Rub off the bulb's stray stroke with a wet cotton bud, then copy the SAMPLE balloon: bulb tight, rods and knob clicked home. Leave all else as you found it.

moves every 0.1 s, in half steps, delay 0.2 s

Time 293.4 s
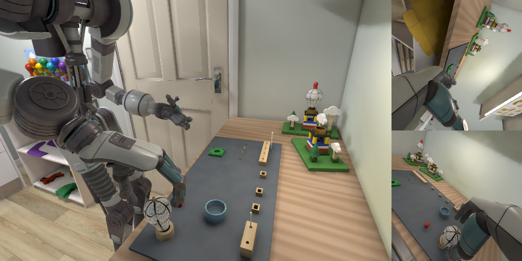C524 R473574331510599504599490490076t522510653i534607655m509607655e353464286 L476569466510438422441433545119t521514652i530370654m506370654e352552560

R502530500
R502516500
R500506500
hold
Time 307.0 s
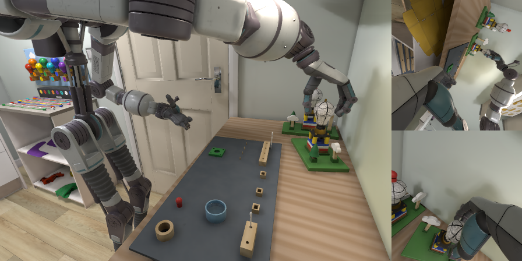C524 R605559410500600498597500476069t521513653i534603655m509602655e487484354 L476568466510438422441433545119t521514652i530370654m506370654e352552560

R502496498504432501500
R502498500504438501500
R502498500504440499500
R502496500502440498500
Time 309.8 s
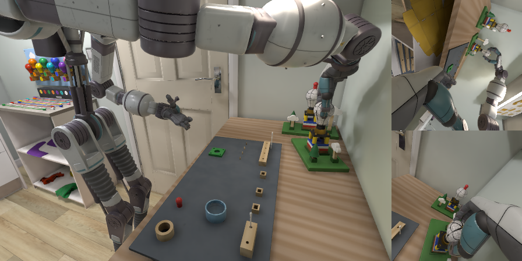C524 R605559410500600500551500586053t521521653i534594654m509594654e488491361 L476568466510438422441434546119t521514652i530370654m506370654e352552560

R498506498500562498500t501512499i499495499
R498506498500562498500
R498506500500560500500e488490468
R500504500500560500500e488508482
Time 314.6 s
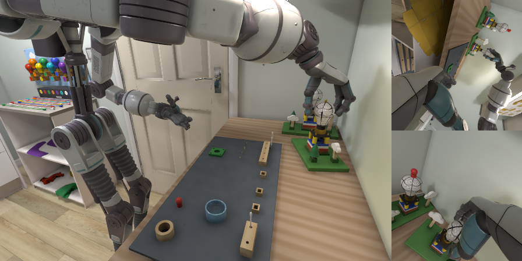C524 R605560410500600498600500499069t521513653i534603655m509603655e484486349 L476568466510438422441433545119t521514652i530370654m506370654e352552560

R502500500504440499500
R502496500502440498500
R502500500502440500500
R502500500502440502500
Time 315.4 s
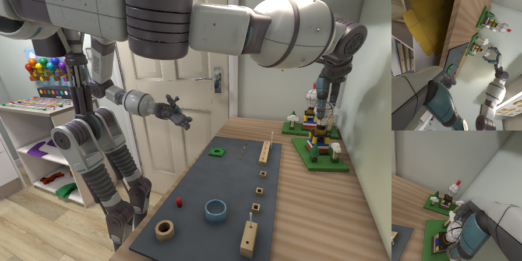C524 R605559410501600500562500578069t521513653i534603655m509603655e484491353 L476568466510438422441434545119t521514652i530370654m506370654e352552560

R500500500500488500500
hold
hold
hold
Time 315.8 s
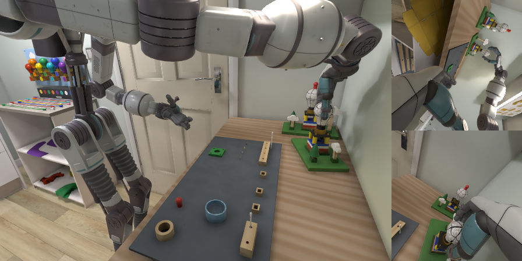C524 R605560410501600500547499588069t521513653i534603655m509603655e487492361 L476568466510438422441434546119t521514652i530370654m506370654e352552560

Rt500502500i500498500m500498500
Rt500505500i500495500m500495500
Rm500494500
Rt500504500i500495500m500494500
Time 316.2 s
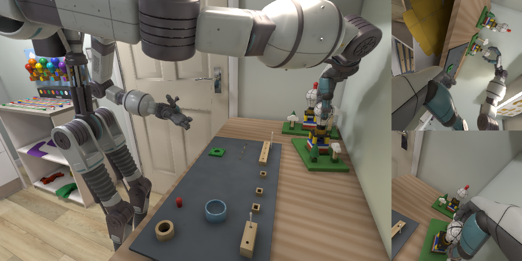C524 R605560410501600500547499588067t521514653i534602655m509602655e488492362 L476568466510438422441434545119t521514652i530370654m506370654e352552560

Rt500504500i500495500m500494500
Rt500504500i500495500m500494500
Rt500499500i500494500m500498500
Ri500498500m500500499
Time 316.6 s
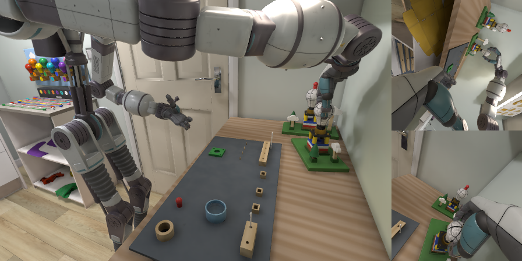C524 R605560410501600500547499588055t522519653i534595655m509595655e488492362 L476568466510438422441434545119t521514652i530370654m506370654e352552560

Rt500505500m500497499
Rt501511499i499498499m500495498
R500500500500502500500t501514498i499495499m500493498
R500502500500514500500e495494479
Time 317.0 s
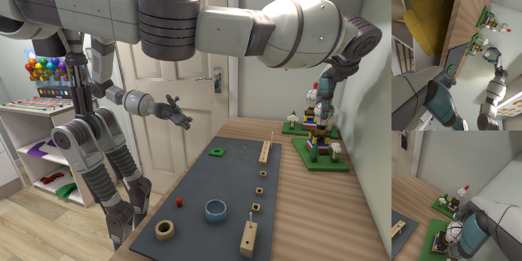C524 R605560410501600500547499588054t521518654i534593655m509593655e488492362 L476568466510438422441434545119t521514652i530370654m506370654e352552560

R500504500500528500500i499494499m500493498
R498504498500544500500t500512499m500493499
R498504498500558500500
R498504500500562500500
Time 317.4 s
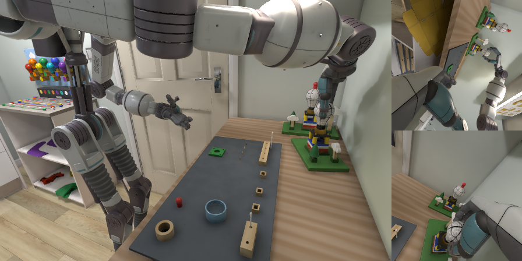C524 R605560410501600500559500581052t522520653i534593654m509593654e486491358 L476568466510438422441434546119t521514652i530370654m506370654e352552560

R498506500500560500500
R500504500500560500500
R500504498500560498500
R498504500500560500500
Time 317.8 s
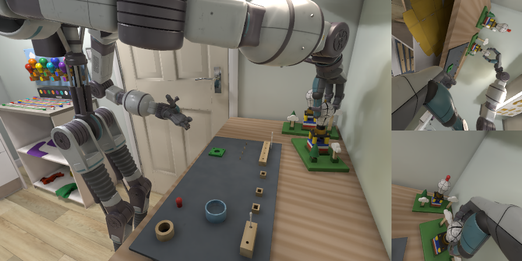C524 R605560410500600500587500549052t521520653i534593654m509593654e483488348 L476568466510438422441434545119t521514652i530370654m506370654e352552560

R498504500498564500500
R500504500498568500500
R502504500498572500500
R502504500498586500500
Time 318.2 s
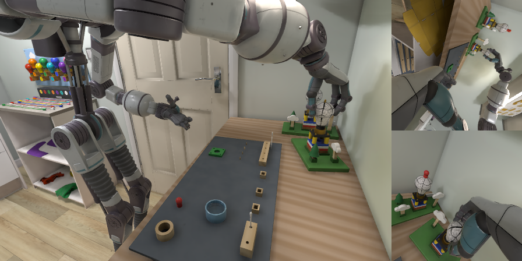C524 R605560410501600500600499506052t521520653i534593654m509593654e483484347 L476569466510438422441434545119t521514652i530370654m506370654e352552560

R500504500498600500500e534506577
R500504500498610500500
R502502500496612501500
R502502502496606501500e539510641
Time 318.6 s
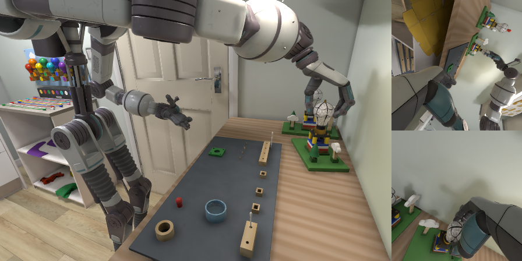C524 R605560410501600502584500446052t521520653i534593654m509593655e487485356 L476568466510438422441434546119t521514652i530370654m506370654e352552560

R502500502496596501500
R500500500496582501500
R498500500498562502500
R498500502498540502500
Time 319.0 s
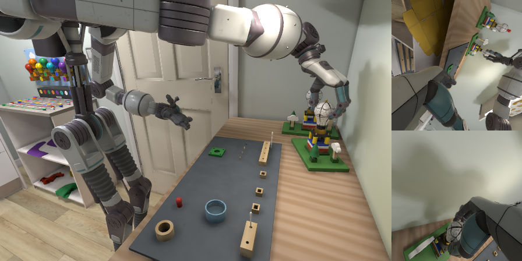C524 R606560410501600501527501404052t521520653i534593654m509593655e494487381 L476568466510438422441434546119t521514652i530370654m506370654e352553560

hold
hold
R498502498498502500500
hold
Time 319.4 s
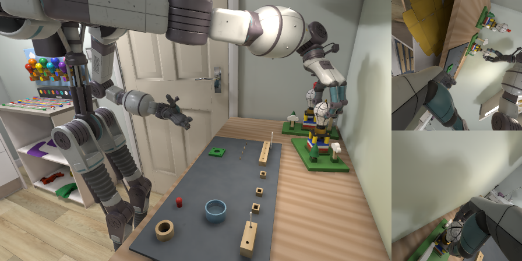C524 R605560410501600501503501400052t521520653i534593654m509593655e496487400 L476568466510438422441434546119t521514652i530370654m506370654e352553560

hold
Rt501508499i500497500m500496499
Rt500501500i500499500m500499500
Rt500499500i500501500m500501500
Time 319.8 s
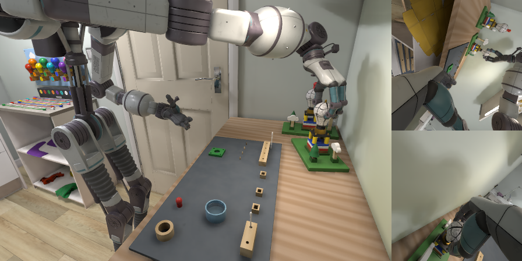C524 R605560410501600500502500400052t521520653i534593654m509593655e496487400 L476568466510438422441434546119t521514652i530370654m506370654e352552560

hold
R500500500t500499500i500501500m500501500
Ri500501500m500501500
Rt500496500i500504500m500504500
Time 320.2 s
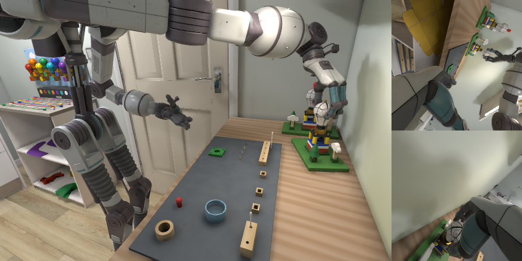C524 R605560410501600500502500400055t521518653i534594654m509594655e496487400 L476568466510438422441434545119t521514652i530370654m506370654e352552560

Rt500493500i500508500m500509500
Rt501495500m500507500
Rt501498500
Rt500501500
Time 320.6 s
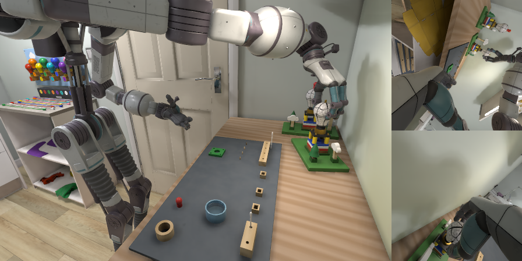C524 R605560410501600500502500400066t521513653i534600655m509601655e496487400 L476568466510438422441434545119t521514652i530370654m506370654e352552560

Rt500501500
R500500500500494500500
R500500500500482500500
R500500498500464500500e496498423
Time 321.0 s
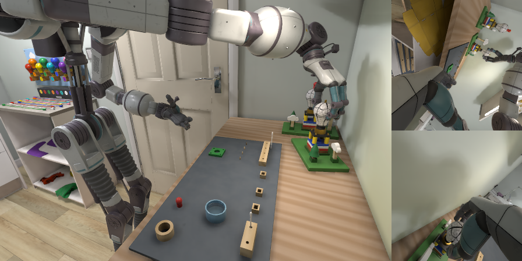C524 R605560410501600500502500400069t521513653i534602654m509602655e496487400 L476568466510438422441434545119t521514652i530370654m506370654e352552560

R498500498500440500500
R498500498500420500500
R496500497502406502500e471492361
R498500498502394502500
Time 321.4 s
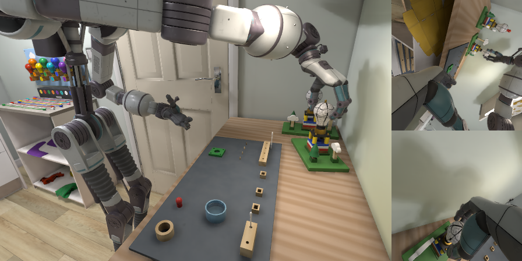C524 R605560410501600499534499406068t521513653i534602654m509602655e495487386 L476568466510438422441434545119t521514652i530370654m506370654e352552560

R498498498502390500500e459486373
R498500500504390501500
R500498500504398501500e465492417
R500502500504412499500e476484442
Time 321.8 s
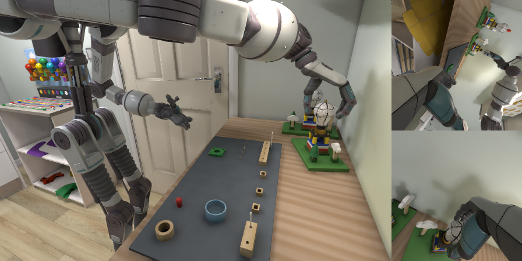C524 R605560410500600498589499454068t521513653i534602654m509602655e489485360 L476568466510438422441433545119t521514652i530370654m506370654e352552560

R500500500504422499500
R502496498504430501500
R502500498504436501500
R504500501504440501500
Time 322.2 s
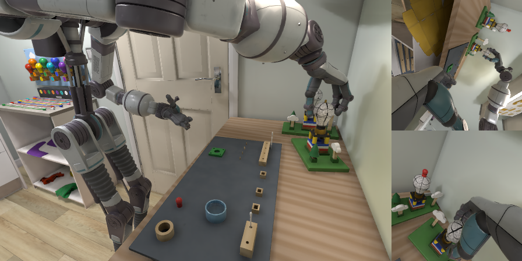C524 R605560410501600498599499515069t521513653i534602654m509602655e483482347 L476568466510438422441434545119t521514652i530370654m506370654e352552560

R504496499502442498500e501520510
R502498500502440500500
R502498500502438500500
R502500500502438502500
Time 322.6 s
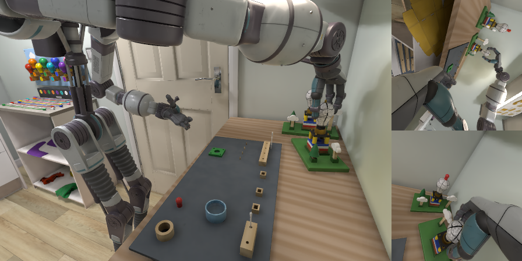C524 R605560410501600499583500555068t521513653i534602654m509602655e483486347 L476568466510438422441434545119t521514652i530370654m506370654e352552560

R502502500500444500500
R502500502500456500500
R500500500500474500500
hold
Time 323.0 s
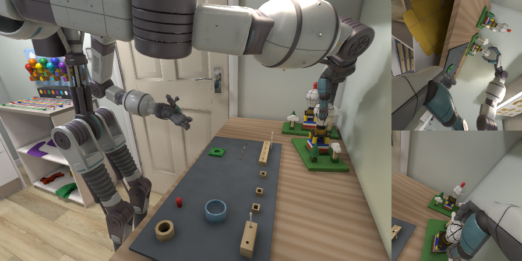C524 R605560410501600500554499584068t521513653i534602654m509602655e486491357 L476568466510438422441434545119t521514652i530370654m506370654e352552560

R500498498498498500500
hold
R500500500m500499500
Rt500504500i500496500m500496500
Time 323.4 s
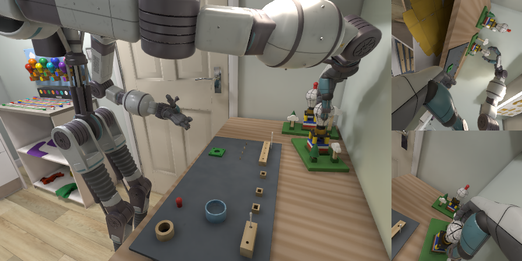C524 R605560410501600500547500588068t521513653i534602654m509602655e488491362 L476568466510438422441434545119t521514652i530370654m506370654e352552560

Rt500505500i500495500m500495500
Ri500495500m500495500
Rt500504500i500495500m500494500
Rt500504500i500495500m500494500
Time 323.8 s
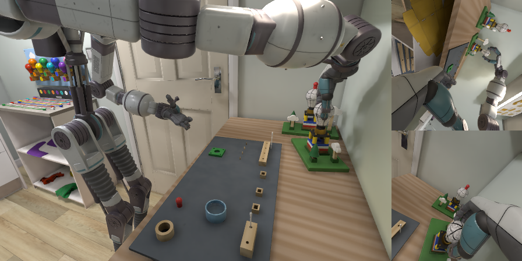C524 R605560410501600500547500588061t521517653i534598655m509598655e488491362 L476568466510438422441434545119t521514652i530370654m506370654e352552560

Rt500504500i500495500m500494500
Rt500499500i500499500m500500499
Rt500504500i500499500m500498499
Rt501510499i499497500m500496499
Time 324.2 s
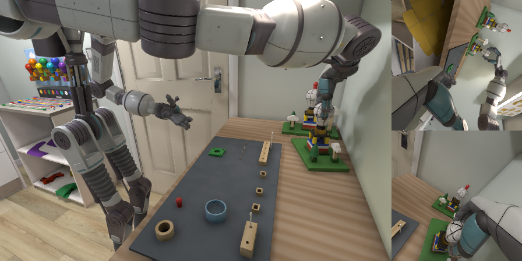C524 R605560410501600500547500588054t521518654i534593655m509593655e488491362 L476568466510438422441434545119t521514652i530370654m506370654e352552560

Rt501513498i499495499m500494498
R500502500500508500500
R500504500502520500500t500512498i499493499m500492498e490496470
R500504500500538500500
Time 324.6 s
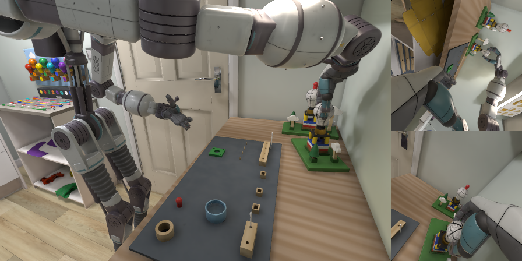C524 R605560410501600500548500588053t522520653i534593655m509593654e488491362 L476568466510438422441434545119t521514652i530370654m506370654e352552560

R498504498500554500500
R498504500500562500500
R498506500502562500500
R498506500500560498500e486490468
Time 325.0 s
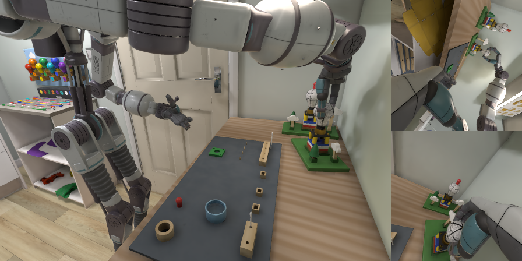C524 R605560410500600499572500570052t521520653i533593654m509593654e485489353 L476568466510438422441434545119t521514652i530370654m506370654e352552560

R500504500500560498500e489506480
R500504500500562500500
R500504500500566500500
R500504500498570500500
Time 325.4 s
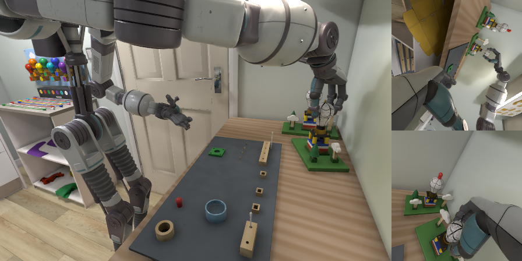C524 R605560410501600500594499533052t521520653i533593654m509593654e482487347 L476569466510438422441433545119t521514652i530370654m506370654e352552560

R500504500498576500500
R500504500498586500500
R500504500498598500500e533504571
R502504500498606500500
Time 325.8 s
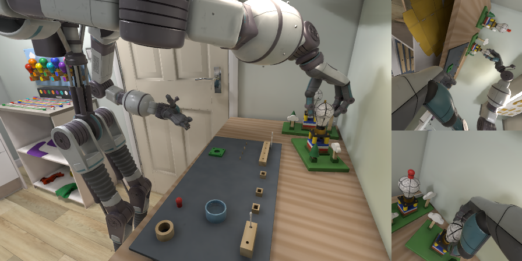C524 R605560410501600501598500482052t521520653i533593654m509593654e483487349 L476568466510438422441434545119t521514652i530370654m506370654e352552560

R502502500496612501500
R502502502496608501500e540506639
R502500502496600501500
R500500500496586501500
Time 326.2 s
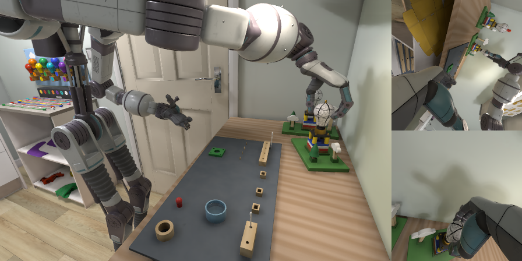C524 R605561410501600502559501419052t521520653i533592654m509593654e490489366 L476568466510438422441434546119t521514652i530370654m506370654e352553560

R498502502498564502500
R498500502498542502500
R498500500498520502500
hold
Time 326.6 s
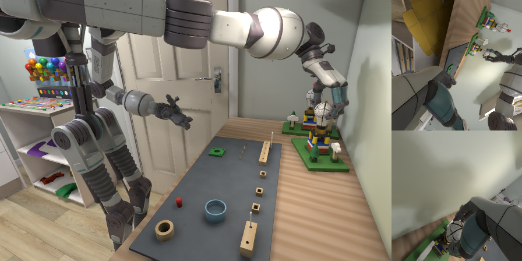C524 R606561410501600501509501400052t521520653i533592655m509593654e496489393 L476568466510438422441434546119t521514652i530370654m506370654e352553560

hold
Rt502513499m499494499
Rt502511499i500495499
Rt501505500i500498500m500498500
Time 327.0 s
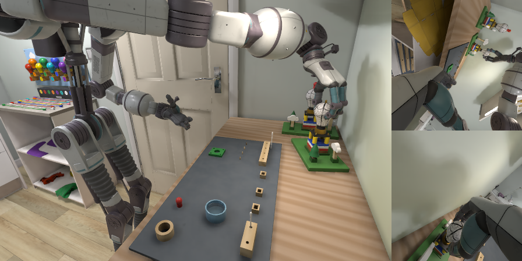C524 R605561410501600500503500400052t521520653i533592655m509593654e496488400 L476568466510438422441434545119t521514652i530370654m506370654e352552560

Rt499500500i500501500m501500500
Rt499499500m501501500
Ri500501500
Rt500499500i500501500m500501500
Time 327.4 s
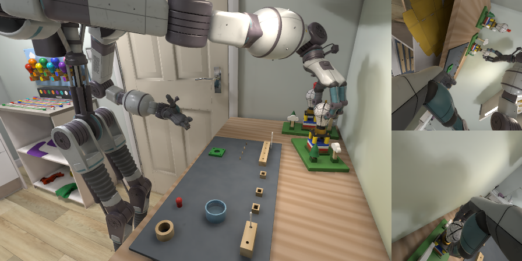C524 R605561410501600500503500400054t521518653i534594655m509594655e496488400 L476568466510438422441434546119t521514652i530370654m506370654e352552560

Rt500498500i500502500m500502500
Rt500494500i500507500m500508500
Rt501494500i500508500m500508500
Rt501497500
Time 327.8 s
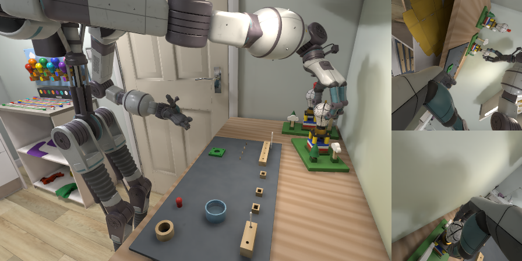C524 R605561410501600500503500400058t520517653i534595655m509596655e496488400 L476568466510438422441434545119t521514652i530370654m506370654e352552560

hold
Rt500501500
hold
R500500500500490500500
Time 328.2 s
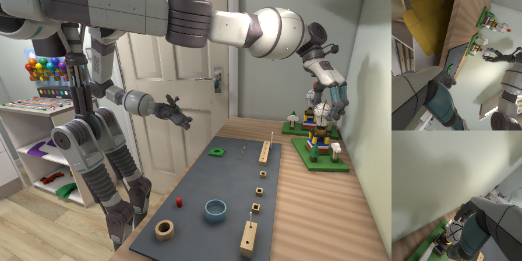C524 R605561410501600500503500400069t521512653i534602655m509603655e496488400 L476568466510438422441434545119t521514652i530370654m506370654e352552560

R500498500500476500500
R498500498500452500500e491502402
R498500498500428500500
R497500495500412500500
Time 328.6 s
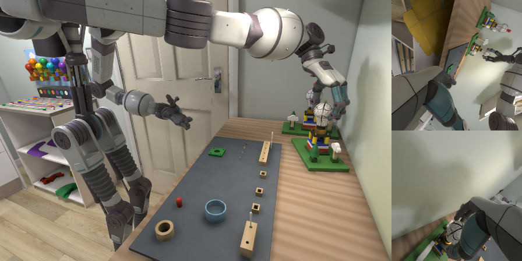C524 R605560410501600500515500401069t521513653i534603655m509603655e496489395 L476569466510438422441434546119t521514652i530370654m506370654e352552560

R496502499502400500500e466494362
R498502500502392500500
R498500500504388501500e459490383
R498502500504392501500
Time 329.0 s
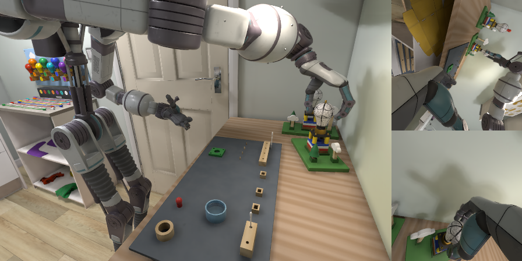C524 R605560410501600499572499431069t521513653i534603655m509603655e491489369 L476568466510438422441433545119t521514652i530370654m506370654e352552560

R500500500504406501500e471486429
R500500500504418501500e482484453
R502498500504426501500
R502496498504434499500
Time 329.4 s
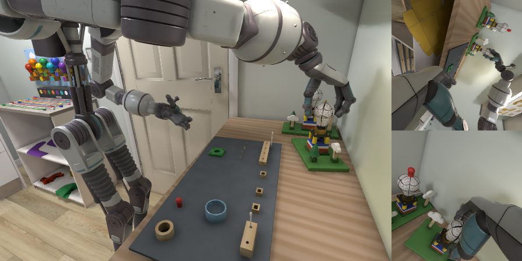C524 R605561410500600498600500496069t521513653i534603655m509603655e484486350 L476569466510438422441433545119t521514652i530370654m506370654e352552560

R502500498504438499500
R502500498502440500500
R502498500502440500500
R502500502502440500500
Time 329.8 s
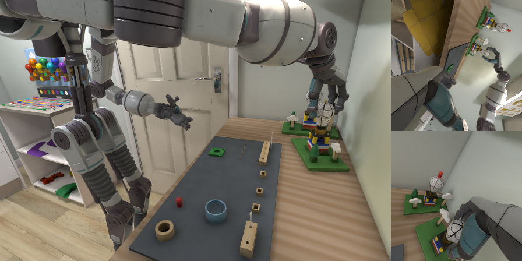C524 R605561410501600499591500542069t521513653i534603655m509603655e482486346 L476568466510438422441433545119t521514652i530370654m506370654e352552560

R502502502502440500500e516520547
R502498500500440500500
R502498500500450500500
R500502500500466500500
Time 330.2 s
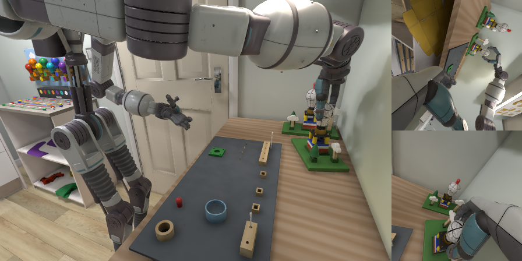C524 R605560410501600500565499576069t521513653i534603655m509603655e484491352 L476568466510438422441434545119t521514652i530370654m506370654e352552560

R500502500500484502500
hold
hold
hold
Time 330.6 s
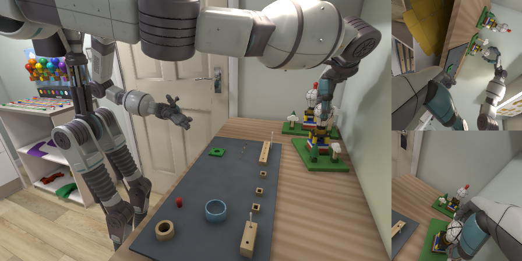C524 R605560410501600500547499588069t521513653i534603655m509603655e487492361 L476568466510438422441434546119t521514652i530370654m506370654e352552560

Rt500502500i500499500m500499500
Rt500505500i500495500m500495500
Rt500505500
R500500500t500505500i500495500m500495500
Rt500504500i500495500m500495500
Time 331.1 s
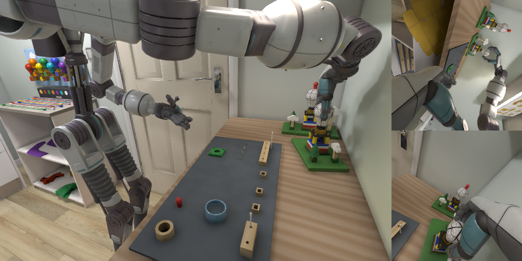C524 R605560410500600500548500588066t521515653i534601655m509601655e488492362 L476568466510438422441434545119t521514652i530370654m506370654e352552560

Rt500504500i500495500m500495500
Rt500504500i500495500m500495500
Rt500501500i500499500m500499500
Rt500506499i500498499m500498499
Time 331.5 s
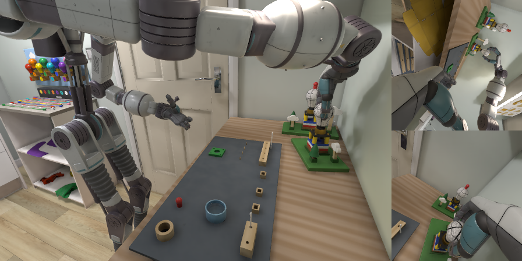C524 R605560410500600500548500588055t521519653i534595655m509595655e488492362 L476568466510438422441434545119t521514652i530370654m506370654e352552560

Rt501511499i499497500m500496499
Rt501512498i499495499m500495498
R500502500500510500500t501512498i499493499m499493498
R500504500500524500500
R500506500500542500500e479494445
R500504498500556500500t500512499m500494499
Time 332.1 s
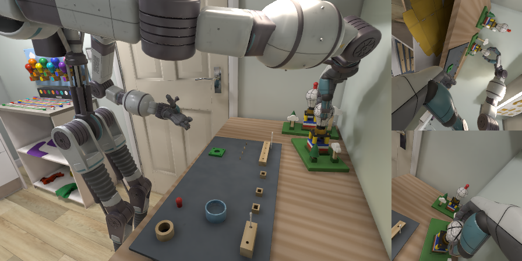C524 R605561410500600500550500587052t522521653i533594654m509594654e487492361 L476568466510438422441434546119t521514652i530370654m506370654e352552560

R498504498500562498500
R498504500500562498500
R500504500500560498500e490482472
R500504500500560500500
